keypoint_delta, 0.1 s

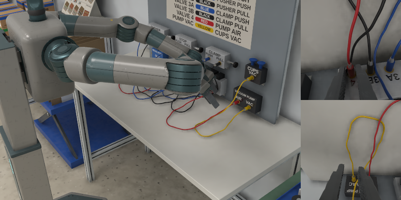R 239 815 1329, 52 82 24, -42 0 91, 30. L 285 913 1615, 46 82 34, -59 0 80, 21. Base. Camera 979, -2 51 86, 100 3 0

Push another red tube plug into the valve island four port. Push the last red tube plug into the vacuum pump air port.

R500500500 L500500500497501506504501496 B500500500
